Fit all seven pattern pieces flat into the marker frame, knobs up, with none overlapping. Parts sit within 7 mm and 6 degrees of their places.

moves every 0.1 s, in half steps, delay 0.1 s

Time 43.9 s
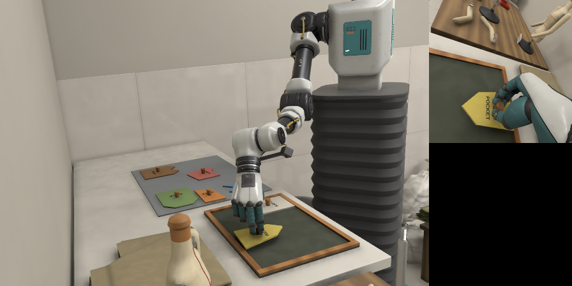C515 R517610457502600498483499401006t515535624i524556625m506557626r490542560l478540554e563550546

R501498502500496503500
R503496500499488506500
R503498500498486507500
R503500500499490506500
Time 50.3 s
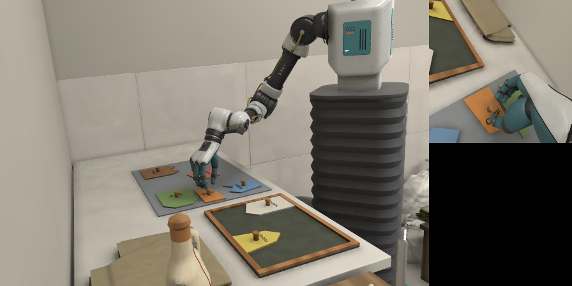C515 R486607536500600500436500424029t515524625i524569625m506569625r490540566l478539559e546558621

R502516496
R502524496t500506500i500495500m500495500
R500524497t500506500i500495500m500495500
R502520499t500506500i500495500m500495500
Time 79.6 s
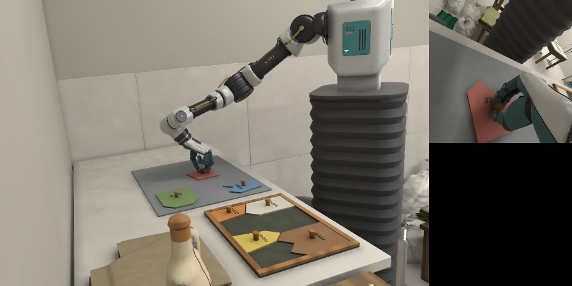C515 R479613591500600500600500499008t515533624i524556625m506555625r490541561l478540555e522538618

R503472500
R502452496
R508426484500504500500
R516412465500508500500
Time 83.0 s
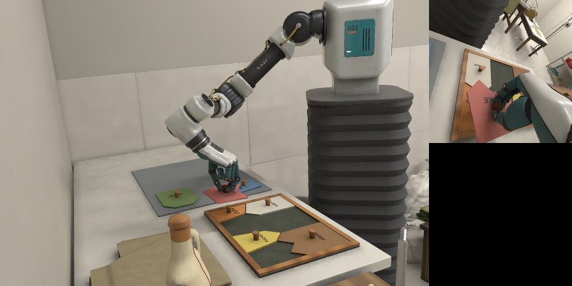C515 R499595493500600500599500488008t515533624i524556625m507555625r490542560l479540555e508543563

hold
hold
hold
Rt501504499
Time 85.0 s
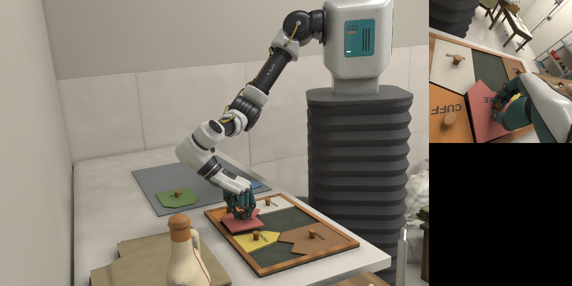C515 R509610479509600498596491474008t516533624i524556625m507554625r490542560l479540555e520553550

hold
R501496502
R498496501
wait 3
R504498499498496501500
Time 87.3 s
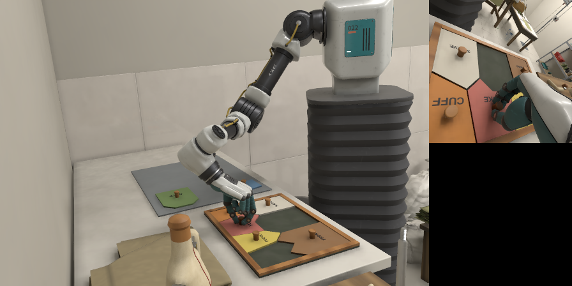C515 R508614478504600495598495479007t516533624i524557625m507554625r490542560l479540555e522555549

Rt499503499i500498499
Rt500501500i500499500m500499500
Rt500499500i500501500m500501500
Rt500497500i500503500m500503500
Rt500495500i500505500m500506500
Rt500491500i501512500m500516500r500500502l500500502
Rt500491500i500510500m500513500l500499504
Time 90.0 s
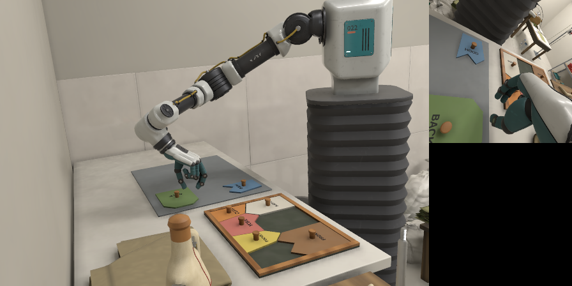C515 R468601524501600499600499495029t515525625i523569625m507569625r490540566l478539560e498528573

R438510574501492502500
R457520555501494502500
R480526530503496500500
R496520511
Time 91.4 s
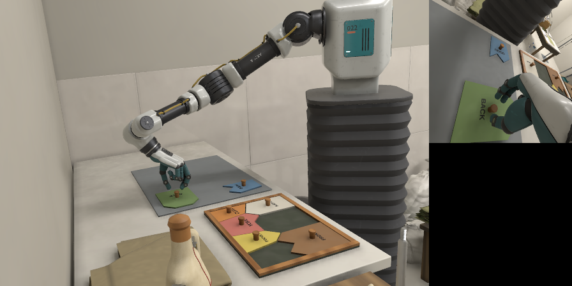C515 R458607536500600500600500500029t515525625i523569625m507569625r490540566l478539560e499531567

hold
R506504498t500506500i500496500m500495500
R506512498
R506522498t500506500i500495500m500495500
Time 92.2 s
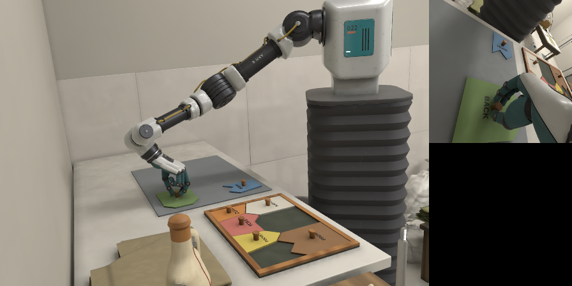C515 R458613536500600500600500500012t515533625i523560625m507560625r490540566l478539560e501534559

Ri500495500m500501500
Rt500503500i500499500m500499500
Rt501508499i500500499m500496499r500500498l500500498
Rr500500497
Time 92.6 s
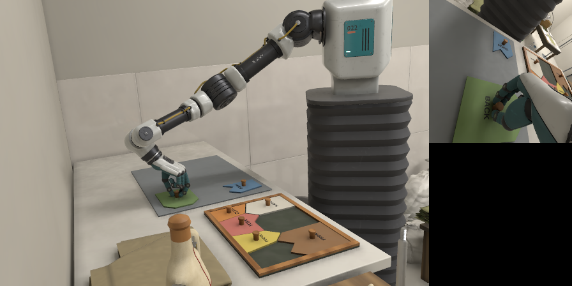C515 R458614536500600500600500500009t515535625i524558626m506559625r490540566l478539559e501534558

Ri500498499l501500497
Rt500504499i499496499r500501498
Rr500501498l501501498
Ri499497499l500501498
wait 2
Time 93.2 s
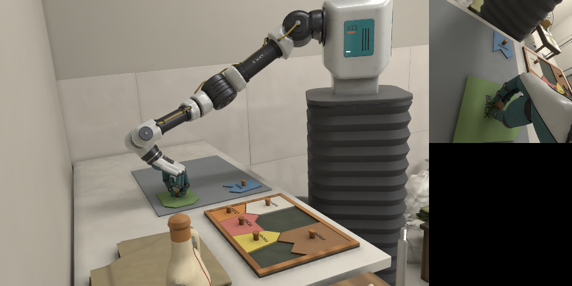C515 R458614536500600500600500500008t515536625i524559625m506559625r490541561l479540555e501534558

hold
hold
R507494502
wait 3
R507490500
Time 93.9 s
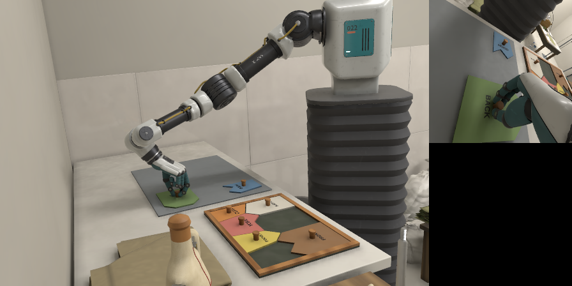C515 R458614536500600500600500500008t515536625i524559625m506559625r490541561l479540555e501534559

R507486500
R506476501m500497499r500501499
R507464500497502500500
R513442488497506500500t500505498l500500499
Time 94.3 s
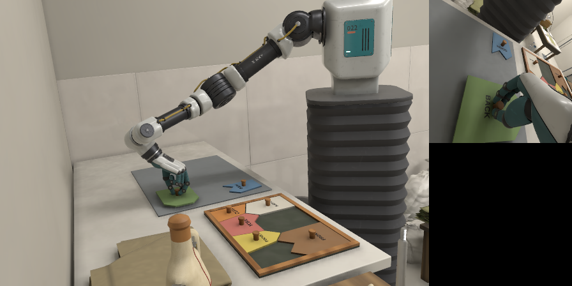C515 R458610536500600500600500499007t515536625i524559625m506558625r490541561l479540555e500533564

R524428469499512498500
R541434441499522498500r499500499
R557452417498532497500
R568474404498540497500
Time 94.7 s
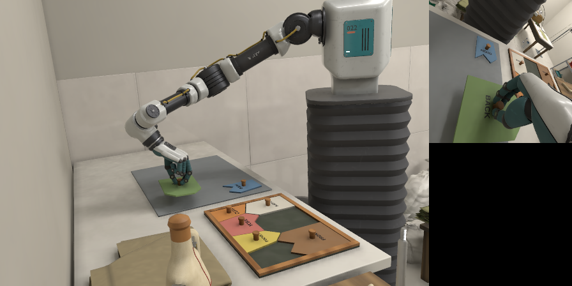C515 R465599526500600499599499486007t515536624i524559625m506558625r490542560l478540554e496525574

R571488401496542498500
R573496407497544500500
R574496412497544500500
R576496418497544500500
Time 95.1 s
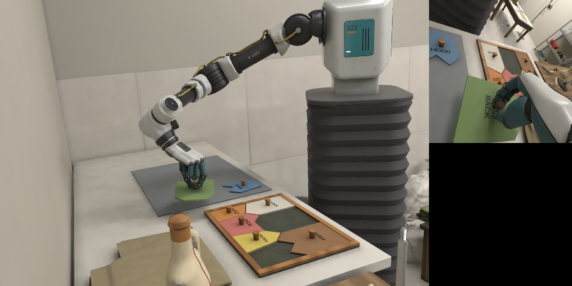C515 R479598508501600498591499459007t515536624i524559625m506558625r490541560l478540554e497524578

R575496423497544500500
R574496432497542500500
R573496437496542501500
R572498446496540501500
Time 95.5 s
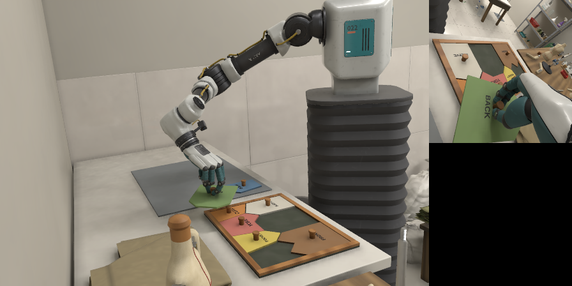C515 R493598494500600497576498435007t515536624i524558625m506558625r490541560l478540554e499527581

R569498452497540500500
R567496459497538500500
R571496464497538500500
R573496470497538500500
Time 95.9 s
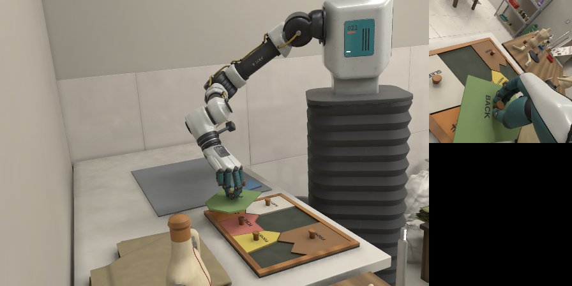C515 R506598486499600495557497418007t515536624i524558625m506558625r490541560l478540554e506537584

R571498474498538501500
R570498480498538501500
R571498484498538501500
R571498491498538501500
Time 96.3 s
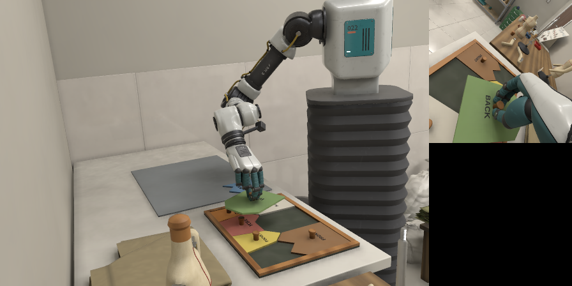C515 R520598482498600495534496406007t515536624i524558625m506558625r490541560l478540554e523553585

R572498496498538501500
R573504500500538503500
R570514502500536503500t501504499
R558534504500528503500
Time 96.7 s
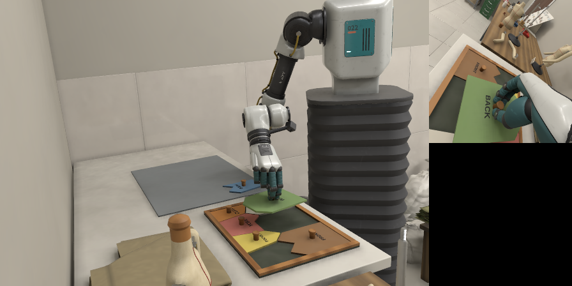C515 R534599482496600495508495400007t515536624i524558625m506558625r490541560l478540554e553568583

R541550504500520503500
R524550505
R510536503498504501500
R500516500
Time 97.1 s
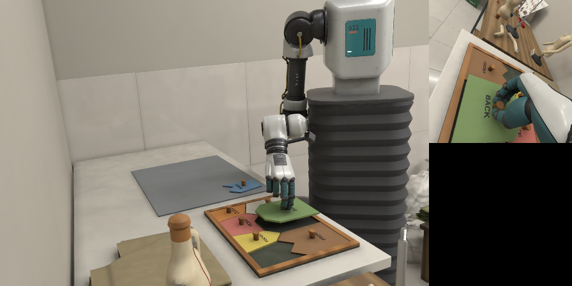C515 R539608483494600494499494400007t515536624i524558625m506558625r490541560l478540554e569570582

R500506500
hold
R503498498
hold
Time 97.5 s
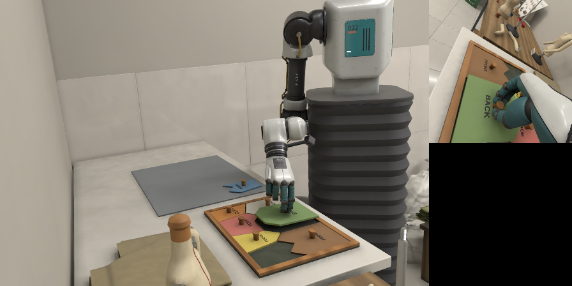C515 R539609483494600494499494400007t515536624i524558625m506558625r490541560l478540554e569570583

hold
R500500497500498503500
R500504497499496506500
R500506497
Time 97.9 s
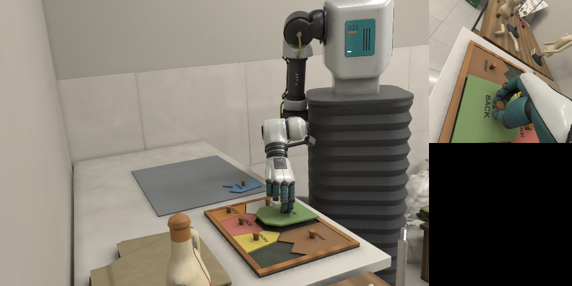C515 R539610482493600494501494400007t515536624i524558625m506558625r490541560l478540554e569570583

R500508497
R500510497
R502510499
R502508499
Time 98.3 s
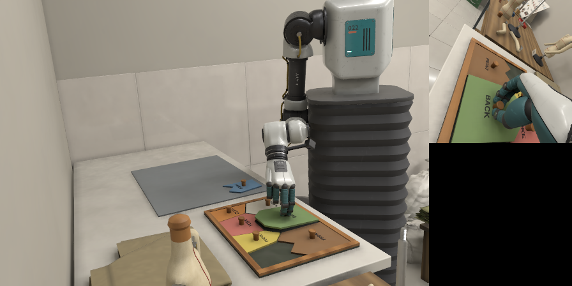C515 R539612482492599493501494400007t515536624i524558625m506558625r490541560l478540554e570570583

R503504500
R506502501
R508500501500500497500
R504502499502500496500
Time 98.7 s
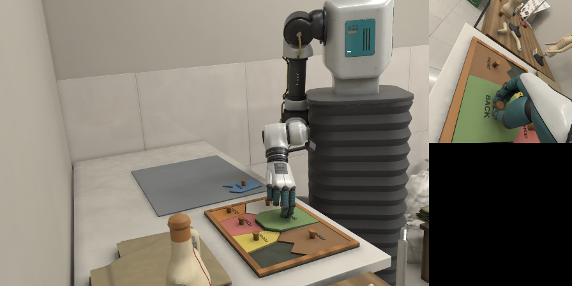C515 R539613482492599493501493400007t515536624i524558625m506558625r490541560l478540554e570570583

R502504499502500493500
R502506499502500493500
R502504499
R502500499502500496500
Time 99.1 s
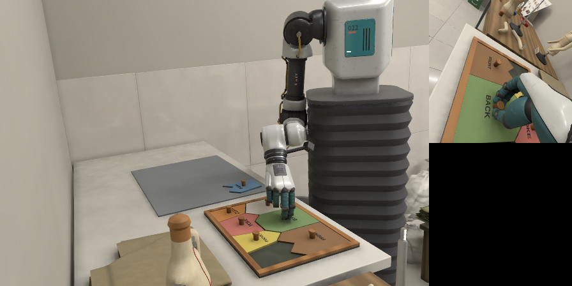C515 R539614482496600495501495400007t515536624i523558625m506558625r490541560l478540554e568570583

R503498500502500499500
hold
hold
Rt500503500
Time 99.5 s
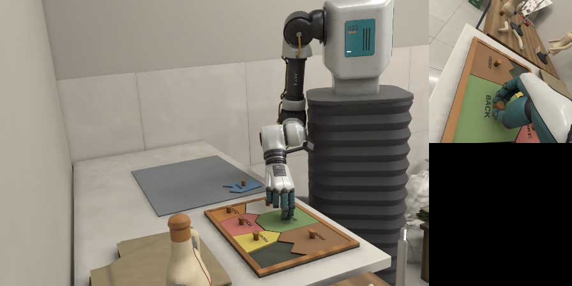C515 R539614482497600495501495400008t515536625i524559625m506559625r490541560l478540554e567570582

Rt500501500i500499500m500499500
Rt500499500i500501500m500501500
Rt500497500i500503500m500503500
Rt500495500i500505500m500505500
Rt500490500i500510500m500511500r500500502l500500502
Rt500490500i500508500r500498503
Rt500491500i500505500m500505500r500498504
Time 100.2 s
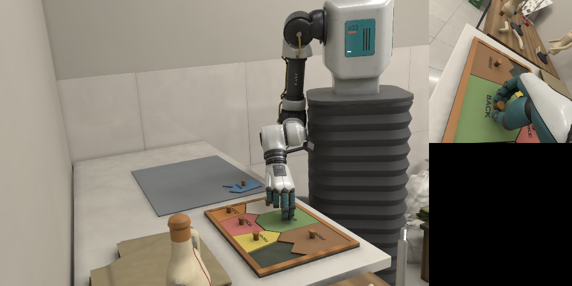C515 R539614483497600495501495400022t515529624i524566625m506567625r490541561l478540555e568570583

R500498497t501494500l500500502
Rt501496500m500499500r500500502
Rr500500502l500500502
R502496499
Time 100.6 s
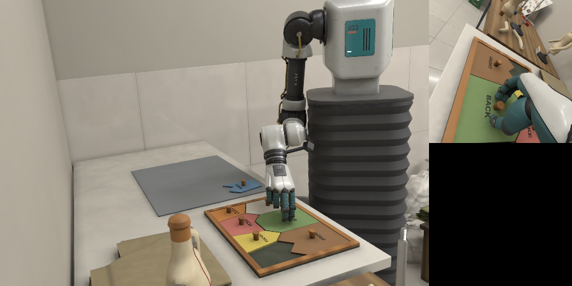C515 R539614482497600495501495400032t515522624i524569625m506569625r490540565l478540558e567570582

R502492499t500499500r500501501
R502480499t500501500l501499501
R498466501500502500500t500503500
R490448510500514500500
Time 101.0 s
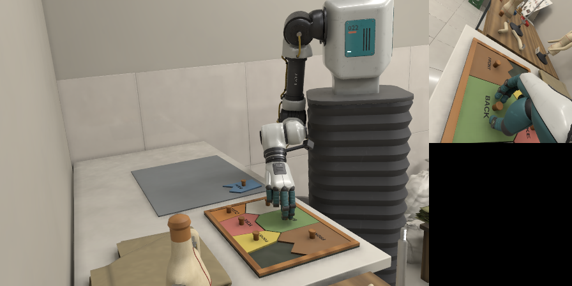C515 R539611482497600495500495400031t515523624i524569625m506569625r490540566l478540559e567570582

R480438520502528499500
R473448528502538499500
R471470532502540499500
R471488535502542499500
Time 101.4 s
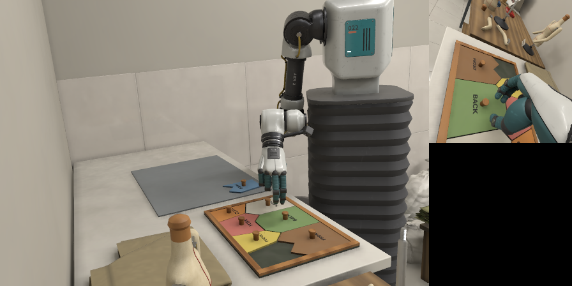C515 R534602488497600497478496402029t516525624i524569625m506569625r490540566l479539559e566569586

R472494536500542500500
R474496535500542500500
R475498537503542500500
R478498537503542500500
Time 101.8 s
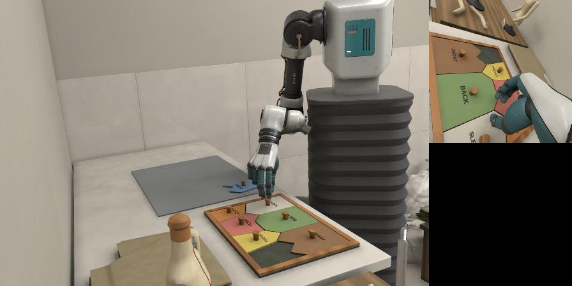C515 R528601495497600498451497413029t516525624i524569625m506569625r490540566l479539559e567567592

R479500538502542499500
R480498540500542500500
R479498541500542500500
R481498542500542500500
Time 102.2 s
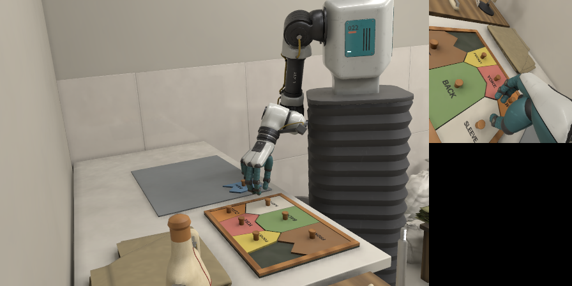C515 R524601503497600499429497430029t516525624i524569625m506569625r490540566l479539559e568566596

R483498543502542499500
R485498544502542499500
R484498545503542500500
R487498545501542502500
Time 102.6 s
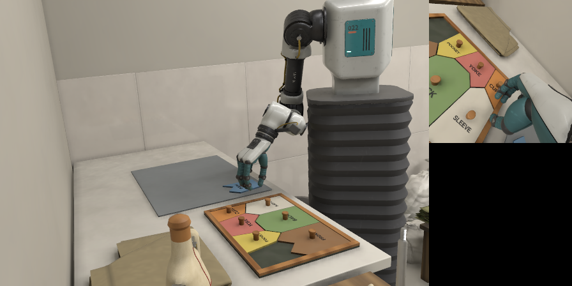C515 R520601513498600500412498453029t516525624i524569625m506569625r490540566l479539559e569564600

R488498547500542500500
R489498548500542500500
R490498550502542499500
R492498549502542499500
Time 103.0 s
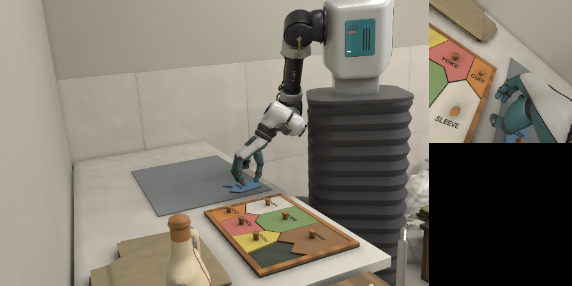C515 R518601522498600500402498480029t516525624i524569625m506569625r490540566l479539559e568562603

R493498550502542499500
R494498552500542500500
R495498554500542500500
R497500555502542499500
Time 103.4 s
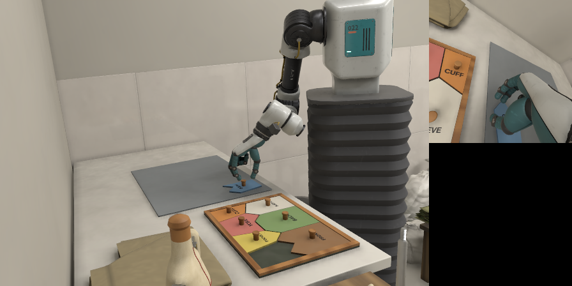C515 R516601533499600500400499509029t516525624i524569625m506569625r490540566l479539559e566560607

R498500557502542499500
R501502557500542500500
R501504554500542500500
R502510549500538500500
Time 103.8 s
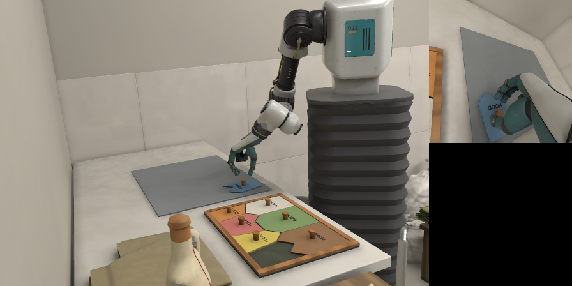C515 R516602545500600500407499537029t516525624i524569625m506569625r490540566l479539559e562556612

R501516542500530500500
R502522526500518500500
R503522510
R503514500
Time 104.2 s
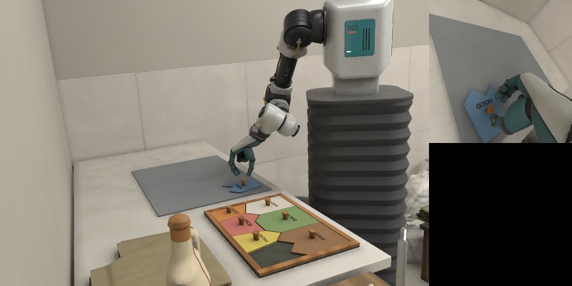C515 R516606551500600500413500550029t516525624i524569625m506569625r490540566l479539559e560553615

R502504496502500499500
R502498496
hold
R502498499500500500500
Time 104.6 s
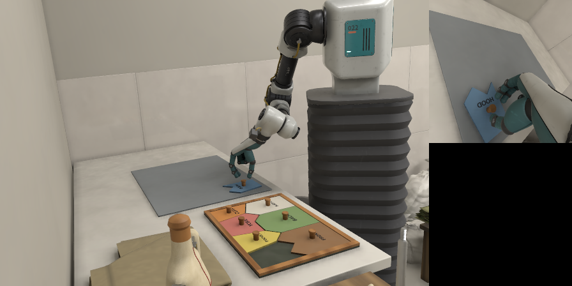C515 R516607551500600500413500550029t516525624i524569625m506569625r490540566l479539559e560554615

hold
hold
R502506496t499504500i500496500m500495500
R501514494
